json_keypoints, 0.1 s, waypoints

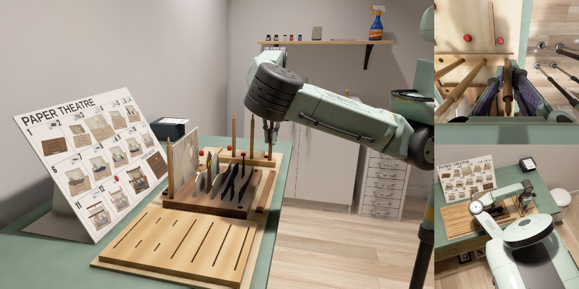R 573 -212 925, 0 0 -100, -100 0 0, 9. Base. Camera 466 799 1229, 26 -92 -31, -96 -27 0
{"arm": {"points": [572.8, -211.7, 1045.5, 587.5, -211.7, 925.5, 558.1, -211.7, 925.5]}, "base": [0.0, 0.0, 0.000]}

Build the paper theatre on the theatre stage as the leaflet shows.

{"arm": {"points": [573.2, -209.4, 1072.3, 586.4, -209.6, 952.3, 560.0, -209.6, 952.3]}, "base": [-0.5, -0.2, 0.000]}
